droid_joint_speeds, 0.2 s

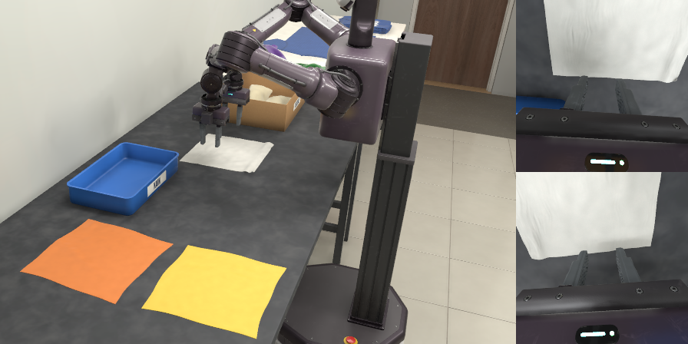R joints 118 21 -120 101 -66 21 78, 476 -81 79, 0 0 -100, 100 0 0, 40. L joints 118 28 -121 104 -68 19 73, 476 124 79, 1 0 -100, -100 0 -1, 40. Torso joints 635. Base. Camera -145 1721 845, 24 -86 -45, -95 -30 6

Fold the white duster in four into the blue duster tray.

[0.03, 0.06, 0.04, 0.13, -0.03, -0.02, 0.06, 0.64, 0.03, 0.05, 0.04, 0.12, -0.03, -0.01, 0.06, 0.64, 0.000, 0.000, 0.000, 0.00]
